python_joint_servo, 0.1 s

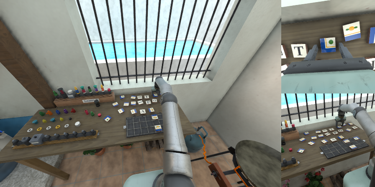R joints 15 72 12 35 -11 60 -7, 807 -149 30, 24 -1 -97, -2 -100 0, 66. Torso joints 500. Camera 17 138 703, 77 -11 -63, -14 -99 0
arm.servo_j([0.267, 1.259, 0.218, 0.606, -0.184, 1.050, -0.127])
arm.gripper.move(0.066)
torso.move(0.500)

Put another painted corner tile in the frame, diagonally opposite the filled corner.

arm.servo_j([0.264, 1.270, 0.217, 0.597, -0.185, 1.048, -0.126])
